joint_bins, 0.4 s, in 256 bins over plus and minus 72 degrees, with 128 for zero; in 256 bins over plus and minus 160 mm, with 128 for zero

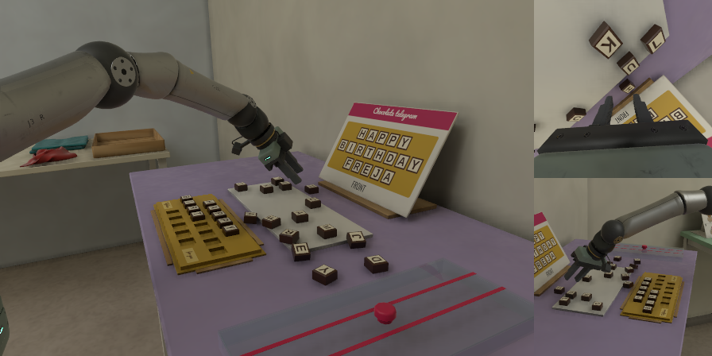R joints -40 66 -6 45 -29 43 -85, 743 431 62, 63 -3 -78, 50 78 38, 36. Torso joints 512. Camera 325 -421 322, 35 90 -27, 93 -38 -4

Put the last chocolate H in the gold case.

132 142 135 105 116 129 74 83 128
